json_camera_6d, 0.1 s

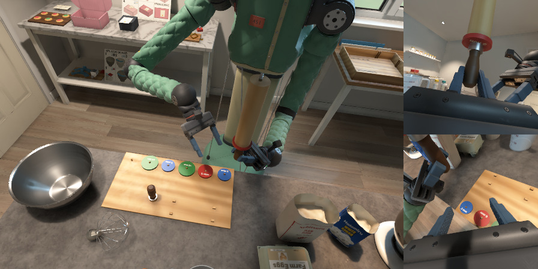R 29 49 845, 44 89 14, -80 46 -38, 79. L 123 67 779, -72 -9 -69, -46 -68 57, 28. Camera 824, 5 -66 -75
{"right": {"position": [0.029, 0.049, 0.845], "rotation": [0.400, -0.052, -0.915, -0.805, 0.458, -0.378], "gripper": 0.079}, "left": {"position": [0.123, 0.067, 0.779], "rotation": [0.523, -0.723, -0.451, -0.457, -0.685, 0.567], "gripper": 0.028}}

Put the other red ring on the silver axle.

{"right": {"position": [0.019, 0.067, 0.874], "rotation": [0.452, 0.091, -0.887, -0.829, 0.411, -0.380], "gripper": 0.079}, "left": {"position": [0.123, 0.067, 0.778], "rotation": [0.525, -0.723, -0.449, -0.457, -0.685, 0.568], "gripper": 0.000}}
